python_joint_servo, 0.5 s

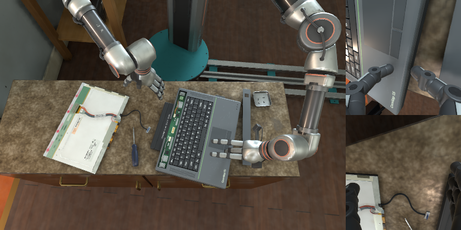R joints 92 -15 -117 58 -76 72 142, 509 141 723, 3 -8 -100, -30 95 -9, 126, tips 0 -76 145, 23 74 147, 0 74 146, -23 74 146. L joints 73 67 -108 51 -38 64 73, 568 566 688, 17 -48 -86, -30 81 -51, 24, tips 0 20 144, 23 -102 129, 0 -22 146, -23 -100 131. Torso joints 558. Base. Camera 840 473 1568, -32 -19 -93, -50 86 -1
right.servo_j([1.609, -0.257, -2.050, 1.013, -1.324, 1.251, 2.481])
right.gripper.move(0.126)
right.move_thumb(0.000, -0.076, 0.145)
right.move_index(0.023, 0.074, 0.147)
right.move_middle(0.000, 0.074, 0.146)
right.move_ring(-0.023, 0.074, 0.146)
left.servo_j([1.267, 1.176, -1.887, 0.888, -0.657, 1.124, 1.280])
left.gripper.move(0.024)
left.move_thumb(0.000, 0.020, 0.144)
left.move_index(0.023, -0.102, 0.129)
left.move_middle(0.000, -0.022, 0.146)
left.move_ring(-0.023, -0.100, 0.131)
torso.move(0.558)
base.move(0.000, 0.000, 0.000)

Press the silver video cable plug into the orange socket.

right.servo_j([1.609, -0.249, -2.048, 1.016, -1.323, 1.249, 2.476])
right.move_thumb(0.000, -0.075, 0.145)
right.move_ring(-0.023, 0.074, 0.147)
left.servo_j([1.269, 1.180, -1.886, 0.883, -0.658, 1.134, 1.276])
left.gripper.move(0.027)
left.move_thumb(0.000, 0.021, 0.145)
left.move_index(0.023, -0.103, 0.129)
left.move_middle(0.000, -0.020, 0.147)
left.move_ring(-0.023, -0.103, 0.128)
